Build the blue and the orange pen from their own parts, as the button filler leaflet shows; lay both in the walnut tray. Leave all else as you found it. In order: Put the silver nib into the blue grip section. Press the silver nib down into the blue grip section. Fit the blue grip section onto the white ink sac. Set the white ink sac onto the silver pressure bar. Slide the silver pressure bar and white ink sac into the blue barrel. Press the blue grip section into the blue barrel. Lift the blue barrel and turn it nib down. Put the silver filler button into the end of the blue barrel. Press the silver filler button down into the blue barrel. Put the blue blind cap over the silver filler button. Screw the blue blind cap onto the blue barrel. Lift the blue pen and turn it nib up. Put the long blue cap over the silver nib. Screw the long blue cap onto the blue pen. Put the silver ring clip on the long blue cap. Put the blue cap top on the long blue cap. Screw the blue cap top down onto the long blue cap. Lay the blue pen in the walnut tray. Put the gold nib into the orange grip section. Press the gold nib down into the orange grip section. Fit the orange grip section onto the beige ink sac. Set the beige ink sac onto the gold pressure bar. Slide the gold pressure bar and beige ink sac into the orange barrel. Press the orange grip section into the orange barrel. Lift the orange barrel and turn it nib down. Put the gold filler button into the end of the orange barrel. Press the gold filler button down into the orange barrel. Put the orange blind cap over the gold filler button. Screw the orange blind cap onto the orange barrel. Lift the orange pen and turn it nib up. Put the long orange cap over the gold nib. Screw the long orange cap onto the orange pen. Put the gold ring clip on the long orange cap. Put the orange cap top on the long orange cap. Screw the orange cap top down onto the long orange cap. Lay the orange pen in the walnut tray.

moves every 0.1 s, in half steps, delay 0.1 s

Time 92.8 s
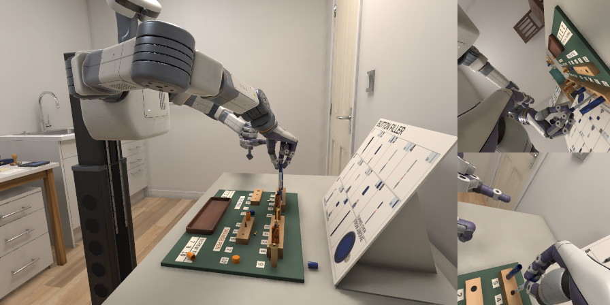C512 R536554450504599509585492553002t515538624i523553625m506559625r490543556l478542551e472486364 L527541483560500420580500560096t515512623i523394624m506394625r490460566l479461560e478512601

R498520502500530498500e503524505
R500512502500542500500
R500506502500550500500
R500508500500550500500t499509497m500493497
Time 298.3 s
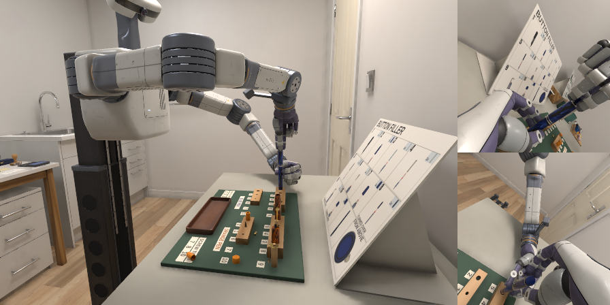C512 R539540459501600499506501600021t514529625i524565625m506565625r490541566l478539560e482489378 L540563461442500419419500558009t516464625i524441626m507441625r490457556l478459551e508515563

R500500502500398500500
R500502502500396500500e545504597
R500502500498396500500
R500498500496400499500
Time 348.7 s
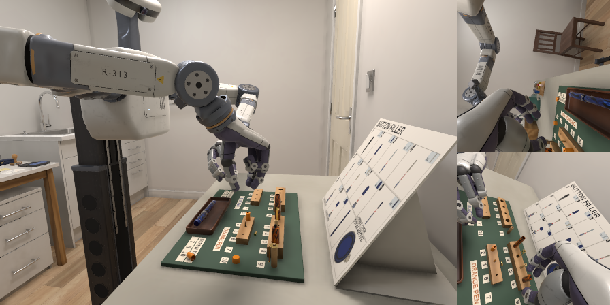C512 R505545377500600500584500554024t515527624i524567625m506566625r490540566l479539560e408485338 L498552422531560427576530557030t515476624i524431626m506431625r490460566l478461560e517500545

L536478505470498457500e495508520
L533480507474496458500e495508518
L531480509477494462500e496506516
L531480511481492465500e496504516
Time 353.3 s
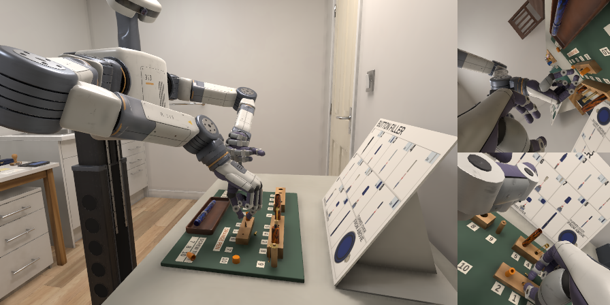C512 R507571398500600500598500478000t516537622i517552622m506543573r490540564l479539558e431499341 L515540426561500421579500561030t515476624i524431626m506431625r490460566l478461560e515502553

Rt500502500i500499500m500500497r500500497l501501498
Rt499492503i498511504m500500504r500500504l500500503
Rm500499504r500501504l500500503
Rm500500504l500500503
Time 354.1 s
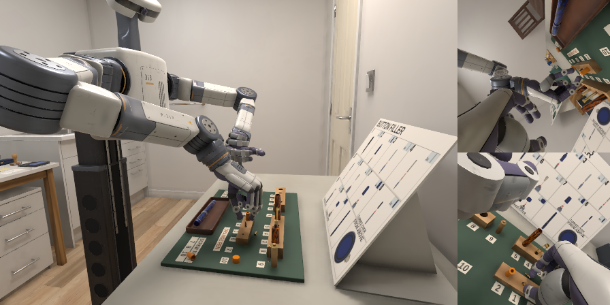C512 R507572398500600500598500478005t515532625i516561626m506543574r490540566l479539560e431499341 L515540426561500421579500561030t515476624i524431626m506431625r490460566l478461560e515502553

R498516502
R500514502
R500510500
hold
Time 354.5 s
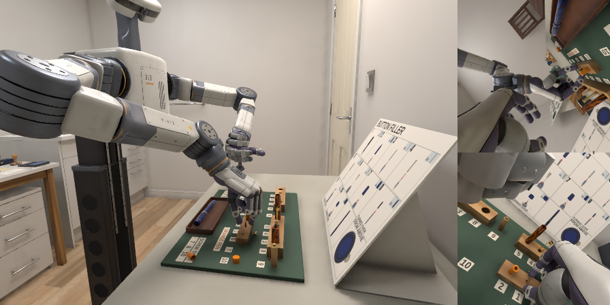C512 R507574398500600500598500478005t515532625i516561626m506543574r490540566l479539560e431500342 L515540426561500421579500561030t515476624i524431626m506431625r490460566l478461560e515502553

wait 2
Rt500506500i500496500
hold
Rt500506500i500495500
Rt500505500i500495500
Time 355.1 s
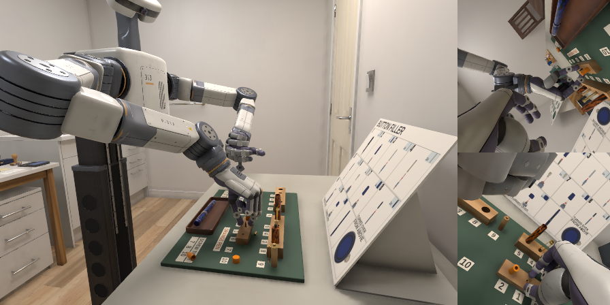C512 R507575398500600500598500478000t515536625i516558626m506543574r490540566l479539560e431500342 L515540426561500421579500561030t515476624i524431626m506431625r490460566l478461560e515502553

Rt500505500i501495500
Rt500502500
Rt501505498i501495498m500500499r500500499l500500499
Rm500500497r500500497l500500497
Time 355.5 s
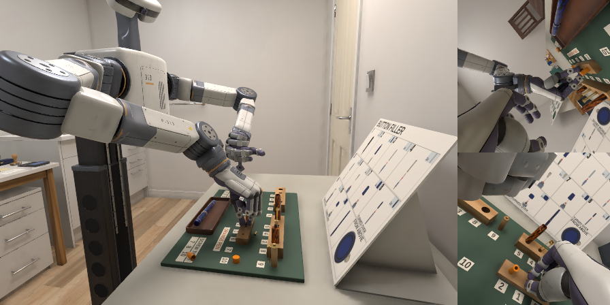C512 R507574398500600500598500478000t515540625i516555626m506543574r490540566l479539560e431500342 L515540426561500421579500561030t515476624i524431626m506431625r490460566l478461560e515502553

Rt501508498i501494498
Rm500500497r500500497
Rm500500497r500501498l500501498
hold
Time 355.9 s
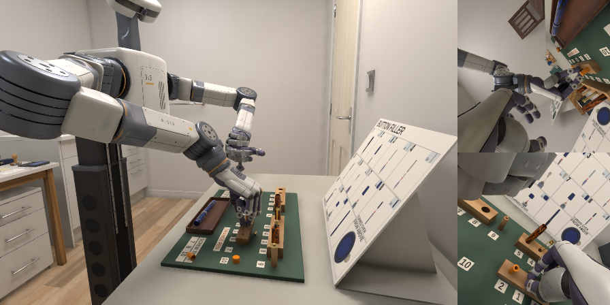C512 R507574398500600500598500478000t515541625i517555626m506543571r490540563l479539557e431500342 L515540426561500421579500561030t515476624i524431626m506431625r490460566l478461560e515502553

hold
R500498500
R500496500
R500492500
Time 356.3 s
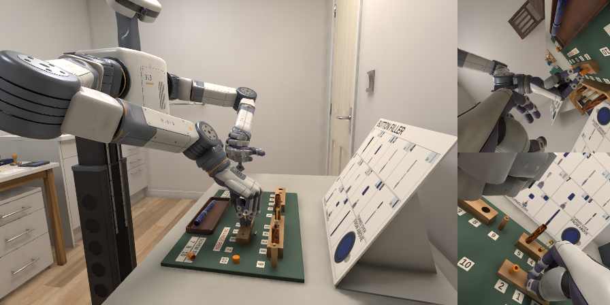C512 R506574398500600500598500478000t515541625i517555626m506543569r490541561l478540555e431500342 L515540426561500421579500561030t515476624i524431626m506431625r490460566l478461560e515502553

R500490500
R500490500
R500492500
hold
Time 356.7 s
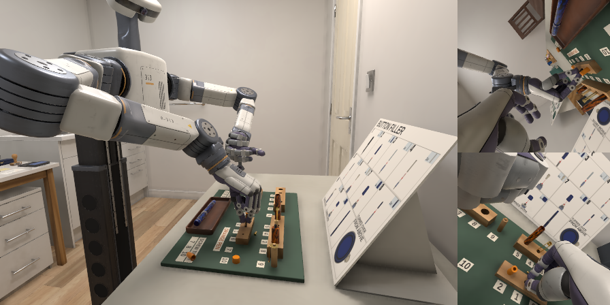C512 R506573398500600500598500478000t515541625i517555626m506543569r490541561l478540555e431500341 L515540426561500421579500561030t515476624i524431626m506431625r490460566l478461560e515502553

hold
hold
R502494500500498498500
R502484502500492498500
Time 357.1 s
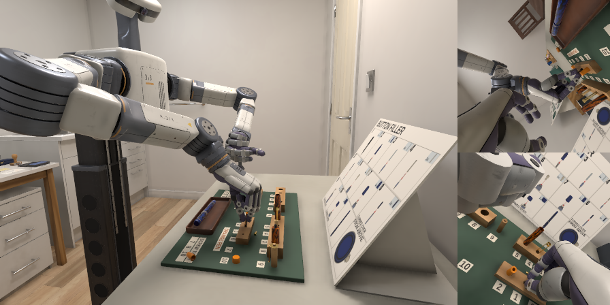C512 R507572398500600500598500479000t515541625i517555626m506543569r490541561l478540555e431500341 L515540426561500421579500561030t515476624i524431626m506431625r490460566l478461560e515502553

R501472504498474498500
R501466508499454496500
R502464516501434492500
R503470525501424492500e475470492
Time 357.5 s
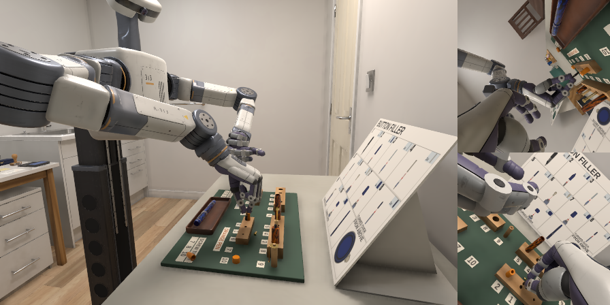C512 R507566399502600500600498502000t515541625i517555626m506543569r490541561l478540555e427497340 L515540426561500421579500561030t515476624i524431626m506431625r490460566l478461560e515502553

R506482531501426492500e496474497
R508494531503438492500
R505504523503460494500
R502506512500480498500
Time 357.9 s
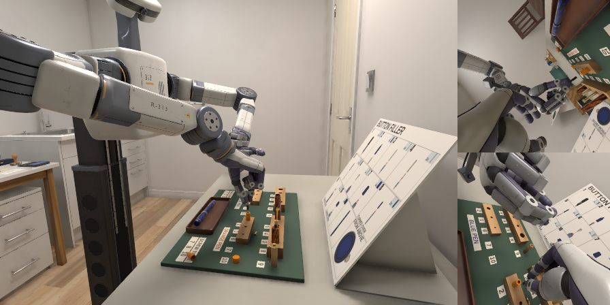C512 R508563406507600504587492549000t515541625i517555626m506543569r490541561l478540555e425492339 L515540426561500421579500561030t515476624i524431626m506431625r490460566l478461560e515502553

R499506506
R500502502500498500500
hold
hold
R498502500
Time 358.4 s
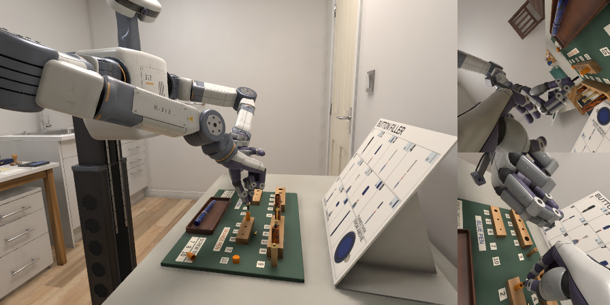C512 R508564407508600504584491554000t515541625i517555626m506543569r490541561l478540555e426491339 L515540426561500421579500561030t515476624i524431626m506431625r490460566l478461560e515502553

hold
R498504500
hold
hold
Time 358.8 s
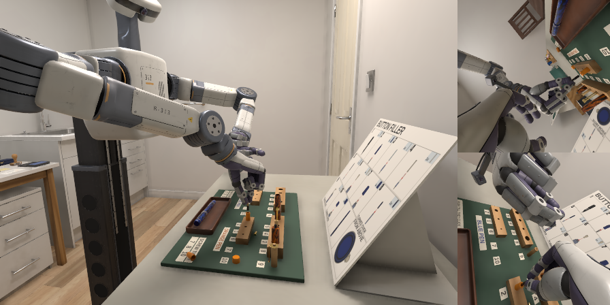C512 R508564407508600504584492553000t515541625i517555626m506543569r490541561l478540555e426492339 L515540426561500421579500561030t515476624i524431626m506431625r490460566l478461560e515502553

hold
R500502500
R500504500
R500506500
R500508500
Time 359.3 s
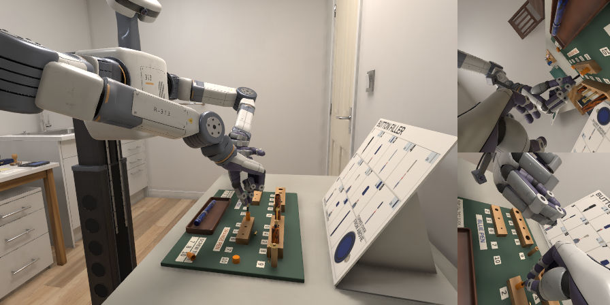C512 R508565407508600504584492553000t515541625i517555626m506543569r490541561l478540555e426492339 L515540426561500421579500561030t515476624i524431626m506431625r490460566l478461560e515502553

R500508500t502506498r499500499
R500506500
R500504500
hold
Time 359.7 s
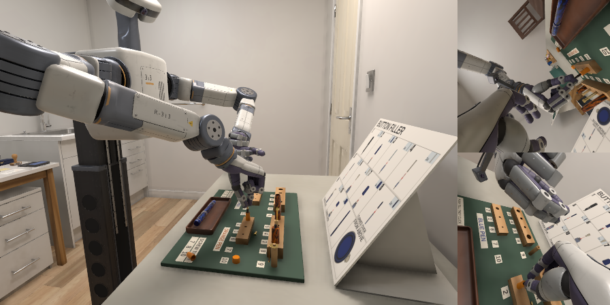C512 R508566407508600504584492553000t516541625i517555626m506543569r490541561l478540555e426492340 L515540426561500421579500561030t515476624i524431626m506431625r490460566l478461560e515502553

hold
hold
R500504500
R500508500
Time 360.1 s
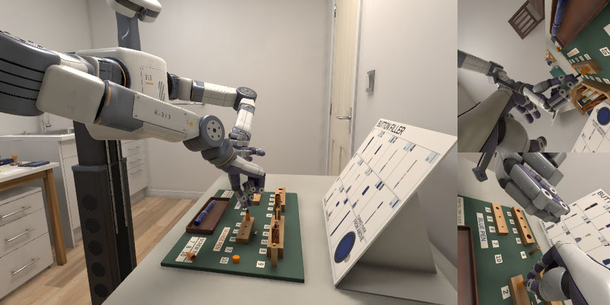C512 R508567407508600504584491553000t516541625i517555626m506543569r490541561l478540555e427493340 L515540426561500421579500561030t515476624i524431626m506431625r490460566l478461560e515502553

R500510500
R500510500t501504499i500495499
Rt500501500i500498500
Rt500499500i500501500
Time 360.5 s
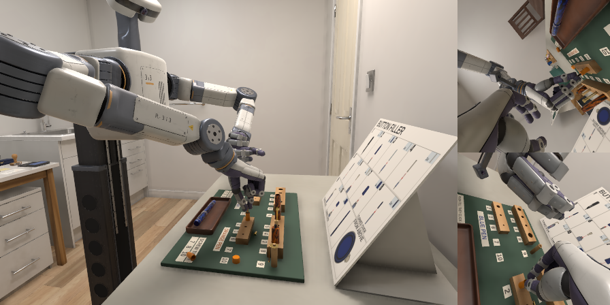C512 R508569407508600504584492553000t515541625i516555626m506543569r490541561l478540555e427493340 L515540426561500421579500561030t515476624i524431626m506431625r490460566l478461560e515502553

Rt500497500i500503500
Rt501495500i500506500
Rt500486499i499516498m500500503r500500502l500500502
Ri498518497m500500504l501499503
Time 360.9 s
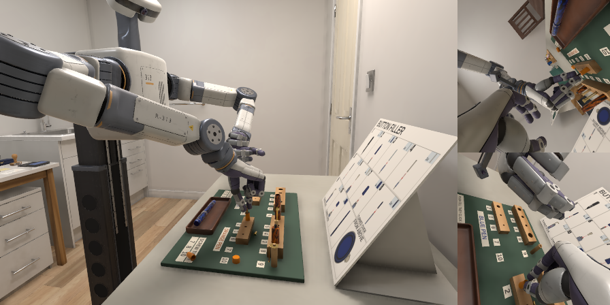C512 R508569407508600504584492553002t516534625i516559627m506543569r490541561l478540556e427493340 L515540426561500421579500561030t515476624i524431626m506431625r490460566l478461560e515502553

Rt500492499i499509497m500500504r500501503
Rt500499500i499501500r500500502l501499502
Rm500500502r500500502
Rl500500501
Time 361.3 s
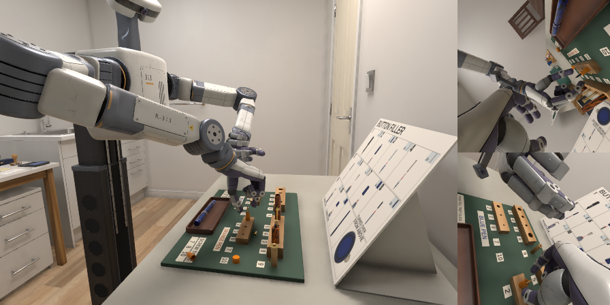C512 R508569407508600504584492553014t515527624i515568625m506543573r490541564l479539558e427493340 L515540426561500421579500561030t515476624i524431626m506431625r490460566l478461560e515502553

Rr500500502l500500501
hold
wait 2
R504492501499500504500
R510484503497500510500
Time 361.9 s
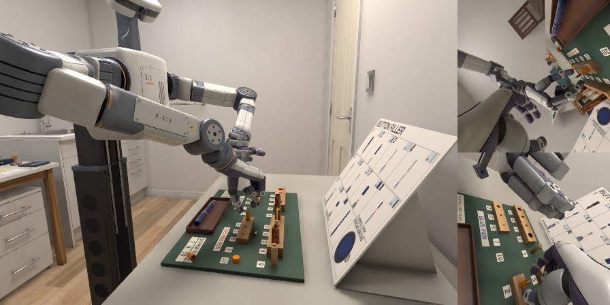C512 R508568407507600504584492553013t515527625i515567625m506543574r490541566l479539560e427493340 L515540426561500421579500561030t515476624i524431626m506431625r490460566l478461560e515502553

R519480511494500511500
R524482516495500509500
R522488513
R513496506498500502500
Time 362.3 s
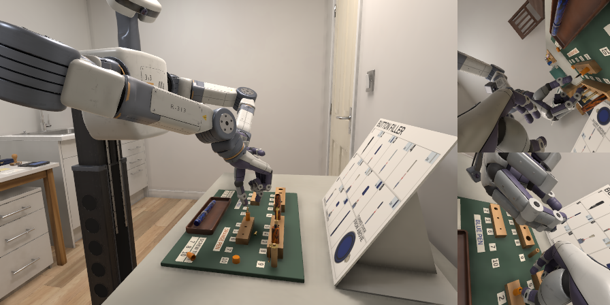C512 R512565409500600501584499554013t515527625i515567625m506543574r490541566l479539560e433492341 L515540426561500421579500561030t515476624i524431626m506431625r490460566l478461560e515502553

R506500501
R502502500
hold
hold
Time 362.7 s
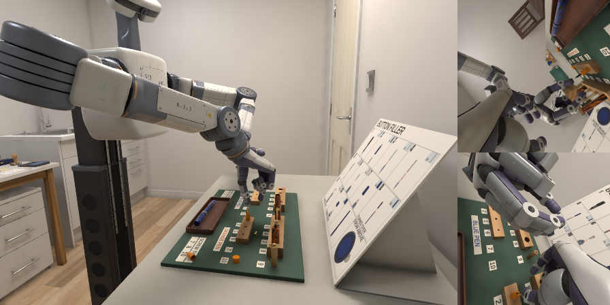C512 R513565409500600500584500554013t515527625i515567625m506543574r490541566l479539560e436491342 L515540426561500421579500561030t515476624i524431626m506431625r490460566l478461560e515502553

R498502502
R498504502
R498508502
R500510500
R500510500
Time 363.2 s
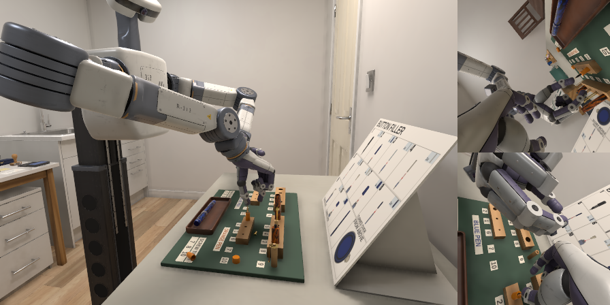C512 R513565410500600500584500554013t515527625i515567625m506543574r490541566l479539560e436492342 L515540426561500421579500561030t515476624i524431626m506431625r490460566l478461560e515502553

R500510498
hold
Rt500498500
Rt499497500
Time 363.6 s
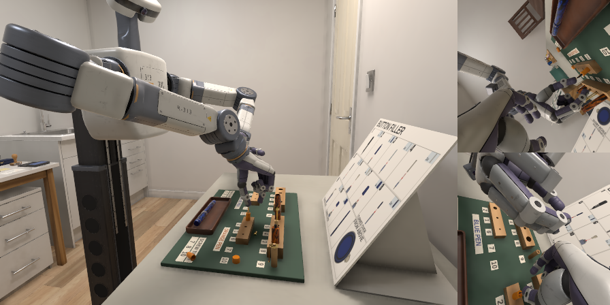C512 R513566410500600500584500554011t515529624i515567625m506543574r490541566l479539560e436492342 L515540426561500421579500561030t515476624i524431626m506431625r490460566l478461560e515502553

hold
Rt499496501
R498500500
R498494500t500495501
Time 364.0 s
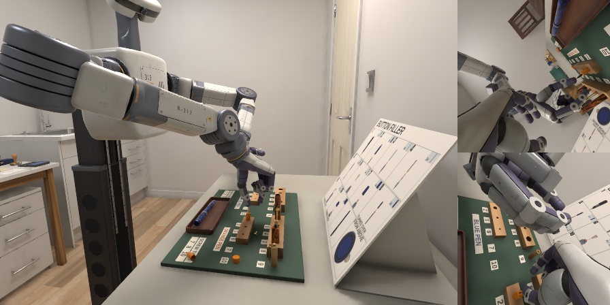C512 R513566410500600500584500554011t515529624i515567625m506543574r490541566l479539560e436492342 L515540426561500421579500561030t515476624i524431626m506431625r490460566l478461560e515502553

R500490498t500496501e500492500
R502488498t500498500e498488498
Rt500502500
R500496502
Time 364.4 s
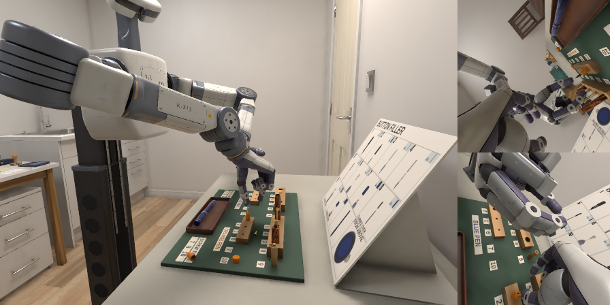C512 R513565410500600500584500554016t515525625i515567625m506543574r490541566l479539560e436491342 L515540426561500421579500561030t515476624i524431626m506431625r490460566l478461560e515502553

hold
hold
R493500495
R485500490
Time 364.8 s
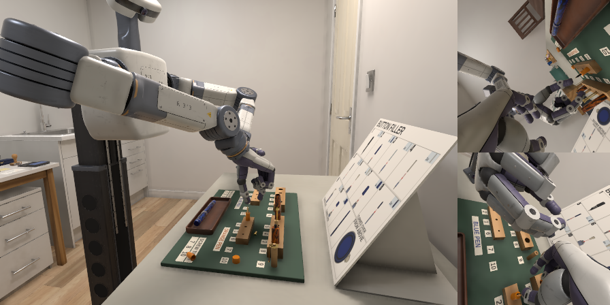C512 R513564410500600500584500554013t515527625i515567625m506543574r490541566l479539560e436491342 L515540426561500421579500561030t515476624i524431626m506431625r490460566l478461560e515502553

R480500485
R480498485
hold
R496500497
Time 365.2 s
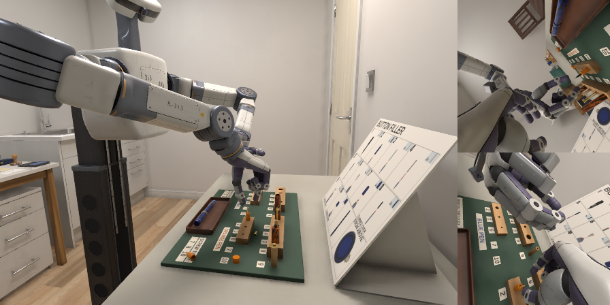C512 R509564407500600500584500554013t515527625i515567625m506543574r490541566l479539560e431490341 L515540426561500421579500561030t515476624i524431626m506431625r490460566l478461560e515502553

hold
hold
hold
Rt500496501i500505501m500500504
Rt500484502i501517502m499505521
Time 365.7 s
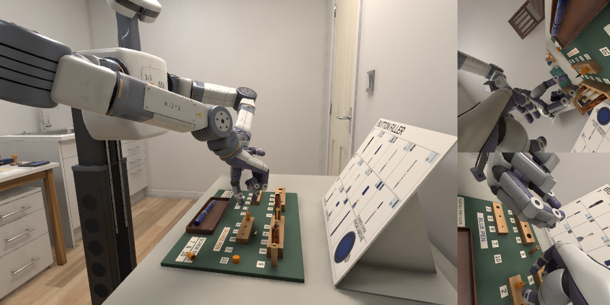C512 R509564407500600500584500554013t515527625i515567625m506543574r490541566l479539560e430490340 L515540426561500421579500561030t515476624i524431626m506431625r490460566l478461560e515502553

Rt500471501i504529501m498527543
Rt500467498i507531498m498554544
Rt500476496i506522496m500552527
Ri505510498m502538508
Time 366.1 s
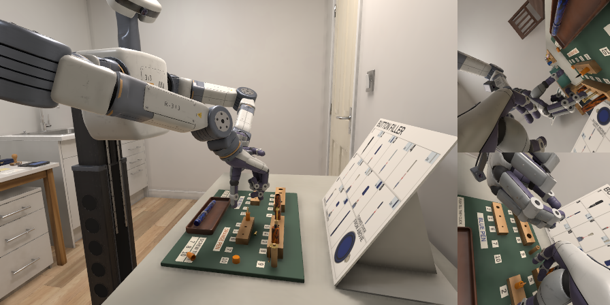C512 R509564407500600500584500554066t515500626i519595627m504567618r490541566l479539560e431490340 L515540426561500421579500561030t515476624i524431626m506431625r490460566l478461560e515502553

Ri503504499m502517501
Rm501507500
hold
Rt500512501i500490501m500494499
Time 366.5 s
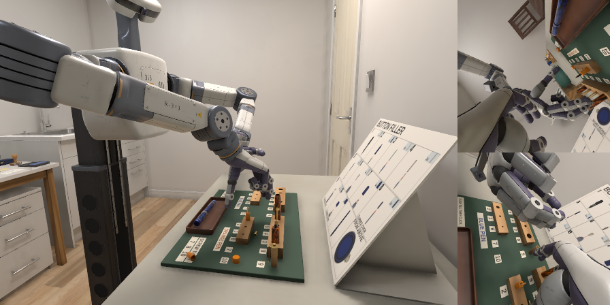C512 R509564407500600500584500554096t515488623i524606624m506606626r490541566l479539560e431490340 L515540426561500421579500561030t515476624i524431626m506431625r490460566l478461560e515502553

Rt500517501i500488501m500489499
Rt500515501i500487500m500488500
Rt500513500i500488500m500487500
Rt500514500i500487500m500487500
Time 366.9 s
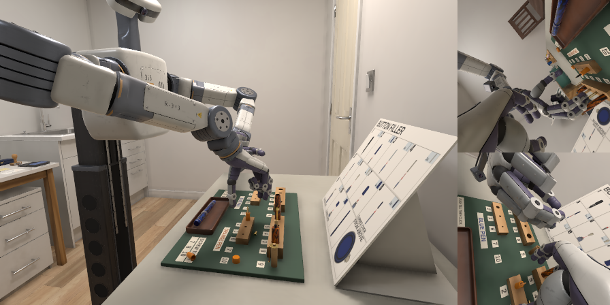C512 R509564407500600500584500554074t515504624i524592625m506594625r490541566l479539560e431490340 L515540426561500421579500561030t515476624i524431626m506431625r490460566l478461560e515502553

Rt500514500i500487500m500488500
Rt500512500i500488500m500488500
Rt500509500i500488500m500488500
Rt500508500i500488500m500488500
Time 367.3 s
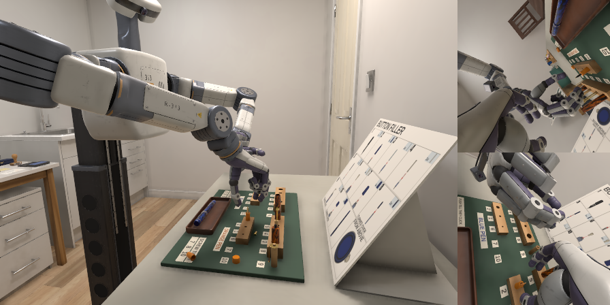C512 R509564407500600500584500554039t515521624i524574625m506576625r490541566l479539560e431490340 L515540426561500421579500561030t515476624i524431626m506431625r490460566l478461560e515502553

Rt500507500i500495500m500489500
Rt500502500i500495500m500495500
Ri500499500m500499500
Rt501503499i500496499m500499499r500500499l500500499
Rt501500500i500499500m501500500r500499500l501500500
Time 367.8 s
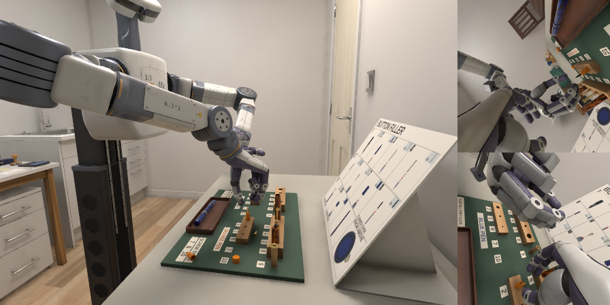C512 R509564407500600500584500554024t515527624i524565625m506567625r490540566l479539559e431490340 L515540426561500421579500561030t515476624i524431626m506431625r490460566l478461560e515502553

Rt501504500i500498500m500498500r500500499l500500499
Rt500502500r500500497l500501498
Rt500503500i500498500m500498500l500500497
R500502500t499499500i500501500r500500501l501500501
R500504500l500500502
R500506500l500500502
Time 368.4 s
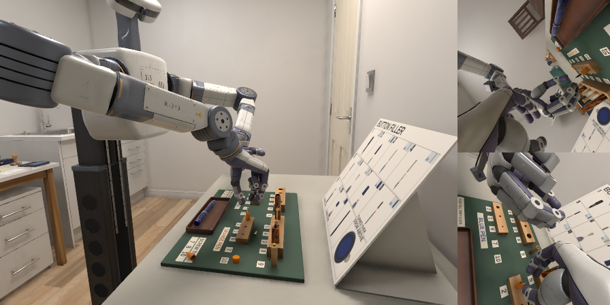C512 R509564407500600500584500554020t515529624i524564625m506565625r490540564l479539558e431491340 L515540426561500421579500561030t515476624i524431626m506431625r490460566l478461560e515502553

R500508500r500500501
R500510500m500501500
R500510500
R500510500
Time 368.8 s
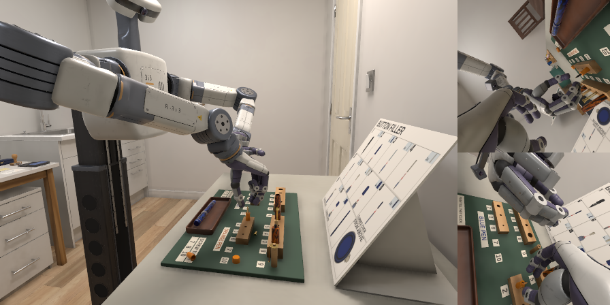C512 R509566407500600500584500554022t515528624i524565625m506565625r490540566l478539559e431491341 L515540426561500421579500561030t515476624i524431626m506431625r490460566l478461560e515502553

R500510500
R500508500
hold
R500502498
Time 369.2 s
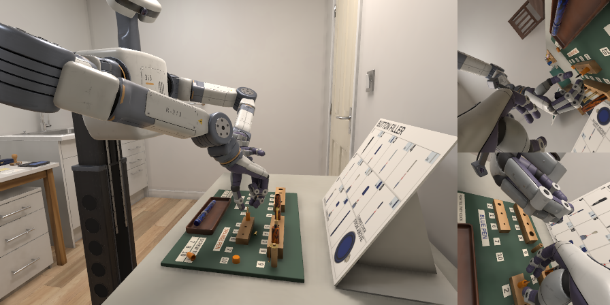C512 R509568407500600500584500554022t515528624i524565625m506566625r490540566l478539559e431492341 L515540426561500421579500561030t515476624i524431626m506431625r490460566l478461560e515502553

hold
hold
R500502500
R500508502
R498514502
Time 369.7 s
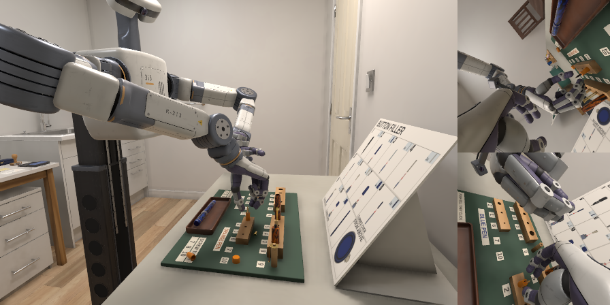C512 R509568407500600500584500554022t515528624i524565625m506566625r490540566l478539559e431492341 L515540426561500421579500561030t515476624i524431626m506431625r490460566l478461560e515502553

R498520502
R500522502
R500520502
R500514500
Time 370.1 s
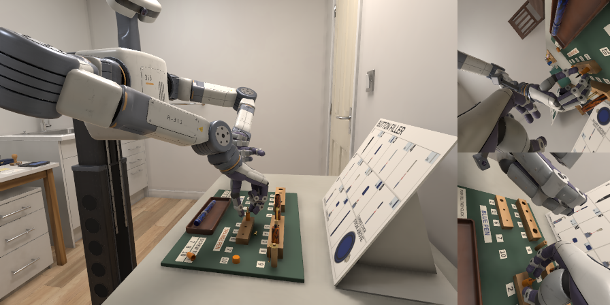C512 R509573407500600500584500554022t515528624i524565625m506566625r490540566l478539559e432494341 L515540426561500421579500561030t515476624i524431626m506431625r490460566l478461560e515502553

hold
hold
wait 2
Rt500505500i500495500m500496500
hold
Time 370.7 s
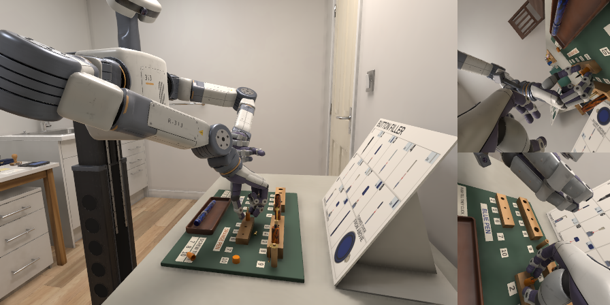C512 R508574407500600500584500554022t515528624i524565625m506566625r490540566l478539559e432494341 L515540426561500421579500561030t515476624i524431626m506431625r490460566l478461560e515502553

Ri500495500m500496500
Rt500504500i500495500m500496500
Rt500504500i500495500m500496500
Ri500495500m500496500
